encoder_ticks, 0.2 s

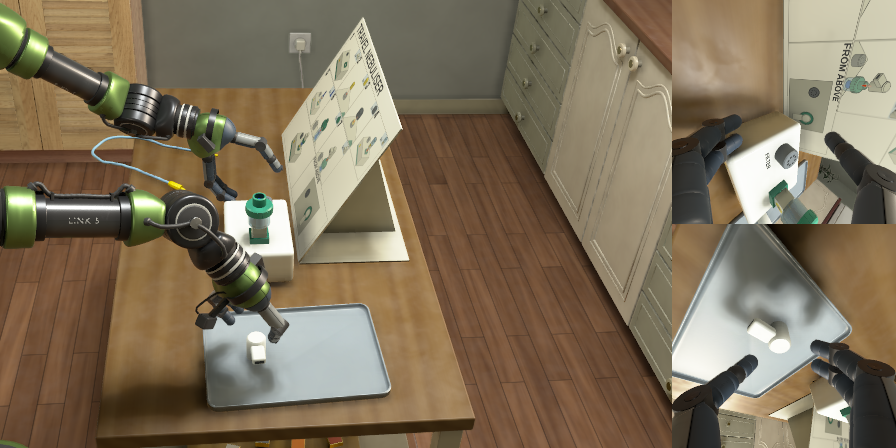R joints 17 -7 85 -27 -45 -105, 475 -339 74, 29 17 -94, -34 94 7, 57, tips 0 -38 145, 12 37 146, -12 37 147. L joints -16 27 26 136 -36 38, 666 -41 98, 47 -45 -76, 60 -46 65, 90, tips 0 54 146, 12 -54 146, -12 -53 146. Torso joints 832. Base. Camera -55 -1148 980, 52 62 -59, 79 -61 6
2236,1965,3020,1739,1532,854,57,0,-38,145,12,37,146,-12,37,147,1862,2356,2343,3591,1644,2475,90,0,54,146,12,-54,146,-12,-53,146,832,0,0,2048

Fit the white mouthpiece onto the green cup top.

2265,1964,3001,1814,1641,676,57,0,-37,145,12,36,147,-12,37,147,1862,2356,2342,3591,1644,2475,90,0,54,145,12,-53,146,-12,-54,146,832,0,0,2048
